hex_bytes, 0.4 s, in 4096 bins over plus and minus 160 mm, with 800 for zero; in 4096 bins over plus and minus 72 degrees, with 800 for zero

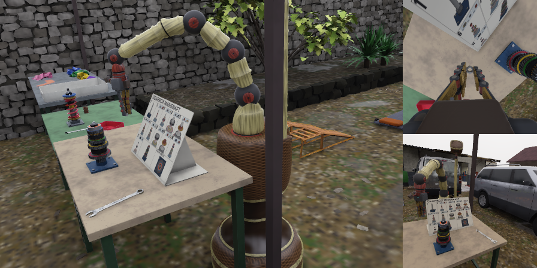R -426 461 1651, 2 100 1, -39 1 -92, 18. Base. Camera 670, -3 35 94, 100 7 0

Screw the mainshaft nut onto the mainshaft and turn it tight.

773C956B78067F46ECFF3800800800
